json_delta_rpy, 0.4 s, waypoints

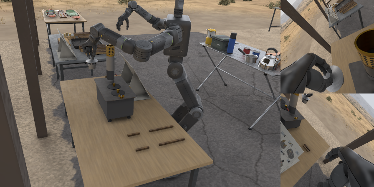R 450 -340 442, 0 0 -100, 71 71 0, 70, tips 15 4 124, 24 90 126, 6 89 126, -10 40 66, -21 40 59. L 529 327 386, 1 0 -100, -75 66 -1, 9, tips 15 -34 124, 23 -57 125, 5 -59 125, -10 -43 55, -22 -42 51. Base. Camera 52 1752 883, 9 -89 -45, -99 -13 4

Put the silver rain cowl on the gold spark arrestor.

{"right": {"position": {"x": -0.1, "y": -0.1, "z": -0.2}, "thumb": {"thumb_x": -0.1, "thumb_y": 0.3, "thumb_z": 0.0}, "index": {"index_x": 0.0, "index_y": -0.6, "index_z": 0.0}, "middle": {"middle_x": 0.0, "middle_y": -0.6, "middle_z": 0.0}, "ring": {"ring_x": -0.1, "ring_y": -0.1, "ring_z": 0.0}, "little": {"little_x": -0.3, "little_y": 0.1, "little_z": -0.7}}, "left": {"position": {"x": -58.6, "y": -38.4, "z": 147.7}, "rotation": {"roll": -0.3, "pitch": -0.3, "yaw": -9.2}, "grip": 0.00, "thumb": {"thumb_x": 0.5, "thumb_y": -14.3, "thumb_z": -5.0}, "index": {"index_x": -1.5, "index_y": 7.5, "index_z": -2.8}, "middle": {"middle_x": -0.1, "middle_y": 7.5, "middle_z": -3.0}, "ring": {"ring_x": -0.1, "ring_y": -0.3, "ring_z": -0.2}, "little": {"little_x": 0.5, "little_y": 0.4, "little_z": 0.6}}, "base": {"forward": -0.1, "left": -0.1, "turn_left": 0.0}}
